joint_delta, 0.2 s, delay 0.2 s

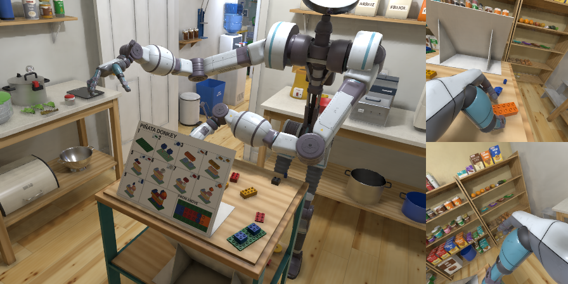R joints 14 65 22 88 83 -52 45, 680 -692 1202, 52 62 -59, 76 -64 0, 119, tips 21 -14 152, 30 130 154, 6 130 155. L joints 56 -8 -88 92 -5 -82 127, 488 -453 912, 19 -62 -76, -95 -30 0, 28, tips 22 -25 153, 22 -92 154, 9 -55 92. Torso joints 547. Base. Camera 1573 312 1628, -78 -43 -45, -51 86 6

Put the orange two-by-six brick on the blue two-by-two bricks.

Rt500500500i500500500m500500500 L497484492459494524511493t500496500i500506500m500500500
